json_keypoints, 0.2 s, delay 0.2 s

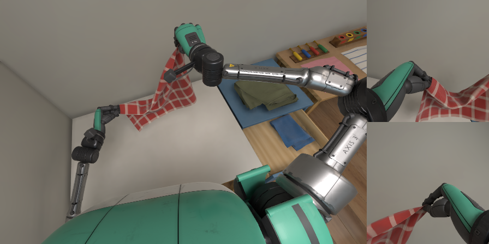R 552 -176 1350, 71 3 -70, 70 5 71, 0, tips 15 43 124, 22 50 126, 8 51 125, -13 47 122, -28 49 109. L 532 106 1150, 43 -81 -39, -90 -34 -28, 0, tips 15 -47 124, 22 -52 126, 5 -48 126, -12 -47 122, -28 -49 109. Base. Camera 45 -62 1714, 51 -8 -86, -30 -95 -9
{"right": {"points": [466.2, -179.9, 1434.1, 544.9, -176.3, 1343.1, 558.8, -175.4, 1357.4], "thumb": [14.9, 43.5, 124.3], "index": [22.2, 50.3, 125.7], "middle": [7.9, 51.3, 125.2], "ring": [-12.9, 46.9, 121.7], "little": [-27.9, 48.6, 109.4]}, "left": {"points": [480.7, 203.7, 1196.7, 523.5, 102.7, 1147.1, 541.5, 109.5, 1152.6], "thumb": [14.7, -46.9, 124.4], "index": [21.9, -52.2, 126.3], "middle": [4.6, -48.2, 125.9], "ring": [-12.5, -47.3, 121.5], "little": [-27.9, -49.2, 109.2]}, "base": [0.0, 0.0, 0.000]}

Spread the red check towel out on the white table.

{"right": {"points": [474.0, -182.2, 1401.8, 552.2, -176.2, 1310.4, 566.4, -174.8, 1324.9], "thumb": [20.8, 83.5, 99.9], "index": [18.3, 24.9, 112.1], "middle": [4.6, 38.3, 118.2], "ring": [-12.9, 46.8, 121.7]}, "left": {"points": [492.9, 219.4, 1217.9, 534.9, 127.1, 1153.0, 552.4, 130.8, 1162.1], "thumb": [21.5, -88.4, 99.9], "index": [18.3, -25.9, 113.1], "middle": [5.1, -34.6, 118.2], "ring": [-12.5, -47.2, 121.5]}, "base": [0.1, 0.1, 0.000]}
